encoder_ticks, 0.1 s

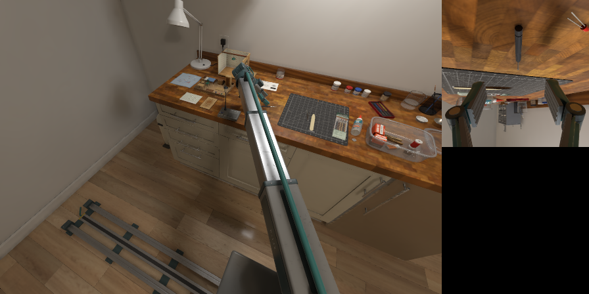R joints -30 93 280 228 -45 -98 -87, 946 338 60, 27 -66 -71, 92 39 0, 70. Torso joints 579. Camera 26 203 665, 59 27 -76, 42 -91 0
1703,3107,280,228,1534,936,1057,70,579

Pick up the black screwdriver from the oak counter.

1701,3104,281,229,1527,934,1064,70,579
